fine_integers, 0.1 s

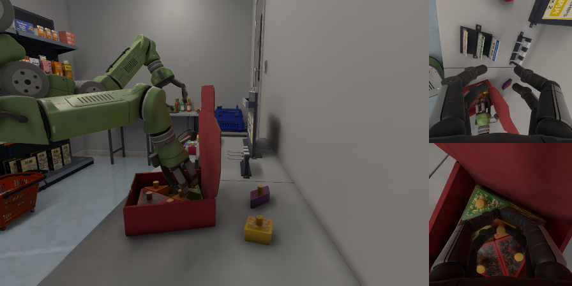R 537 156 819, 33 18 -93, 50 -86 1, 0, tips 18 -7 146, 18 6 146, -18 14 147, -18 -13 146. L 524 505 1028, 50 -19 -85, 87 3 50, 46, tips 18 31 146, 18 -31 146, -18 -31 146, -18 31 146. Base. Camera 518 -447 1083, 16 96 -23, 99 -16 1
53698,15553,81938,-28919,-7834,-5711,0,1843,-665,14564,1842,642,14602,-1842,1428,14679,-1842,-1313,14638,52436,50452,102797,18662,18353,3143,4571,1842,3057,14621,1842,-3114,14641,-1842,-3114,14641,-1842,3116,14641,0,0,0

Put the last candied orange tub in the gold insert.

53694,15558,81970,-28918,-7832,-5707,685,1843,-1471,14669,1842,1392,14652,-1842,1628,14628,-1842,-1563,14589,52441,50437,102804,18661,18354,3142,4567,1842,3076,14626,1842,-3051,14651,-1842,-3051,14651,-1842,3052,14650,-1,15,0
